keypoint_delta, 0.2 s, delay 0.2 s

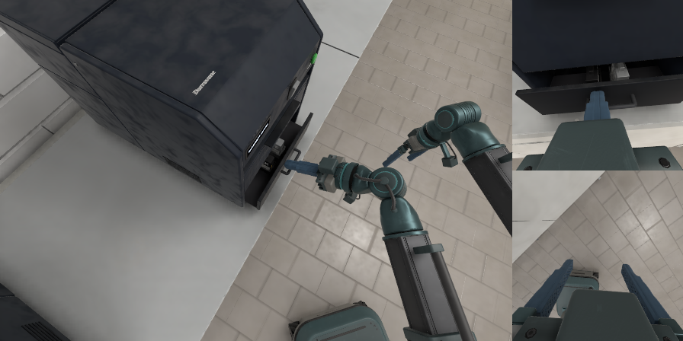R 486 698 339, 0 100 0, 97 0 26, 80. L 108 586 268, -73 53 43, 51 1 86, 0. Camera 1663, 3 92 39, 100 -3 0

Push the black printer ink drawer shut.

R501500500 L469500518
